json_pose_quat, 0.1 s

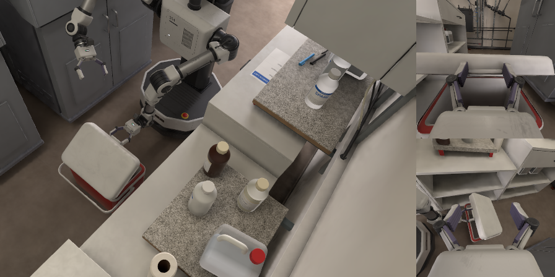R 645 -74 809, 37 82 -44, 93 -29 23, 96. L 660 52 454, 99 -5 13, -6 -100 1, 70. Camera 1253 715 1917, -52 -17 -83, -58 79 20
{"right": {"position": [0.645, -0.074, 0.809], "rotation": [0.225, -0.646, -0.551, -0.477], "gripper": 0.096}, "left": {"position": [0.660, 0.052, 0.454], "rotation": [0.023, 0.659, -0.016, 0.751], "gripper": 0.070}}

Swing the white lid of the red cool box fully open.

{"right": {"position": [0.646, -0.074, 0.809]}, "left": {"position": [0.694, 0.053, 0.490], "rotation": [0.024, 0.658, -0.022, 0.753], "gripper": 0.060}}
